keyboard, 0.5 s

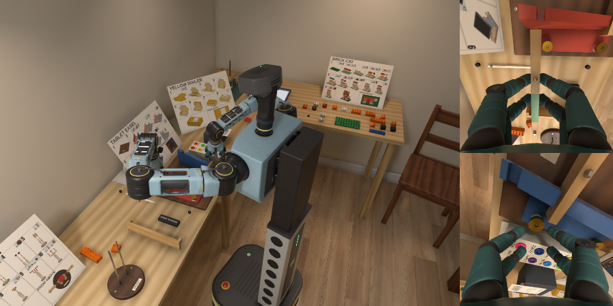R -61 1142 1358, -1 97 26, -100 1 -6, 33, tips 19 -24 132, 19 24 131, -19 25 131, -19 -25 131. L -330 1050 1086, -3 100 2, 94 4 -34, 5, tips 20 9 130, 19 -12 131, -19 -12 130, -19 9 130. Base. Camera 1212, 1 64 77, 100 -1 0

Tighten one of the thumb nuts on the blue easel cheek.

R> f12 x1 L> x5
